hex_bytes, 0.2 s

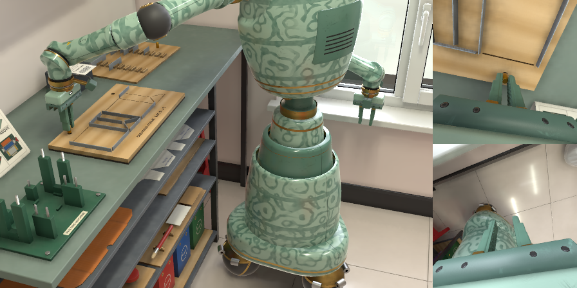R 569 1103 1965, -1 100 0, 92 1 -40, 30. L -441 805 1438, -2 100 1, -32 0 -95, 11. Base. Camera 1652, -1 52 85, 100 2 0

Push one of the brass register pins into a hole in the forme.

800800800800800800B9E80180283B800800800FFF800800800
